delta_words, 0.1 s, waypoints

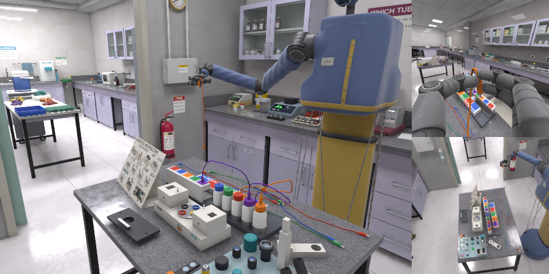R -44 144 1791, -3 1 -100, -100 1 3, 1, tips 0 -15 158, 15 4 160, -15 14 162. Base. Camera 690, 0 27 96, 100 1 0

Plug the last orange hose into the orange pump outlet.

R right 21 down 70 near 18 tipaway 0 close 1t500507496i500495497m500492496 B500500500
